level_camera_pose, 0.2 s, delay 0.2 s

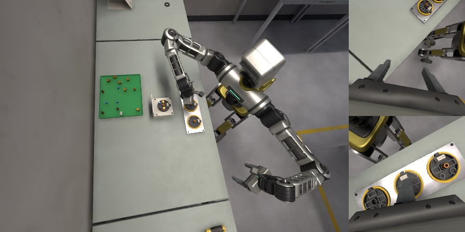R 209 897 425, 42 91 -5, -12 0 -99, 0. L 404 776 12, -27 91 32, 77 0 64, 84. Base. Camera 953, 10 93 34, 99 -10 0
R552724356542591495488500401000 L601694253473591532577500564084 B500500500

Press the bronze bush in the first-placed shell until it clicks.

R552726356542591495488500401000
